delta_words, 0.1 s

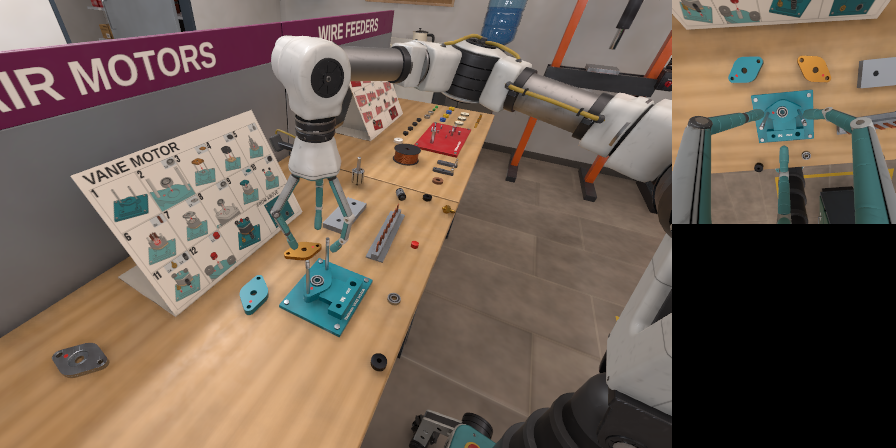R -25 384 456, 0 100 0, 90 0 45, 68, tips 0 -41 199, 35 20 199, -35 20 199. Base. Camera 1377, 2 61 79, 100 -4 0

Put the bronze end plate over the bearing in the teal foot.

R left 15 up 9 away 44 cw 29 open 6t500498500i503501500m497501500 B500500500
